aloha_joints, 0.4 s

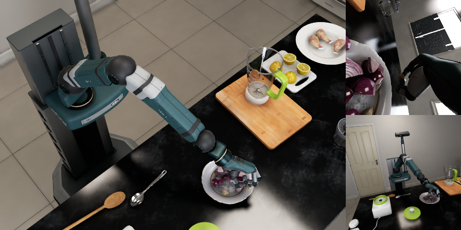R joints -16 45 80 -6 -33, 795 207 976, 52 -19 -83, 70 66 29, 3, tips 18 33 106, 18 58 109, 6 44 68. Torso joints 600. Camera 1114 -378 2320, -44 36 -82, 66 75 -3
[-0.282, 0.784, 1.398, -0.099, -0.580, 0.03, 0.018, 0.033, 0.106, 0.018, 0.058, 0.109, 0.006, 0.044, 0.068, 0.600]

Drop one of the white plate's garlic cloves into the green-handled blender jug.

[-0.353, 0.639, 1.491, -0.096, -0.633, 0.00, 0.017, 0.034, 0.105, 0.019, 0.054, 0.107, 0.006, 0.044, 0.068, 0.600]
